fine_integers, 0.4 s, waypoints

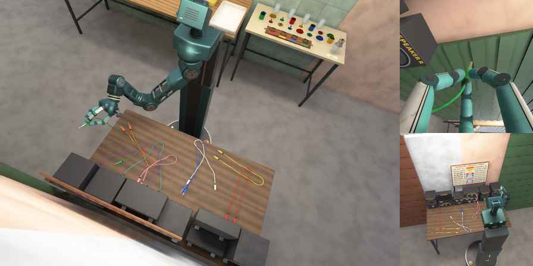R 559 -316 440, 94 -31 -11, -12 -63 77, 8, tips 0 -11 151, 11 7 152, -10 6 151. Base. Camera 870 305 1374, -47 -10 -88, -39 91 11
55922,-31585,44028,18304,5288,14125,790,0,-1146,15106,1149,663,15188,-1041,601,15128,0,0,0

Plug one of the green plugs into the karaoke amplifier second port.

53708,-31589,58443,14767,5238,15504,1232,0,838,13921,-1534,-927,13103,1556,-897,13135,7,0,1
